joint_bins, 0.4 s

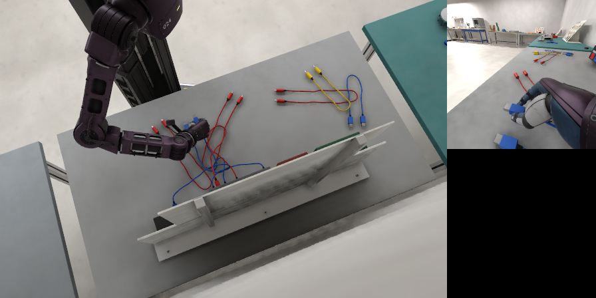R joints -10 51 -24 103 96 -57 -34, 258 -151 893, -47 41 -78, 66 75 -1, 4, tips 13 27 105, 13 50 105, 6 37 55, -8 33 50, -18 33 45. Torso joints 823. Base. Camera 589 -512 2058, -16 26 -95, 88 48 -2

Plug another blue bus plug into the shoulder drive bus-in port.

54 179 203 179 140 201 207 0 129 135 125 129 122 124 128 129 128 128 129 127 128 129 127 128 128 128 128
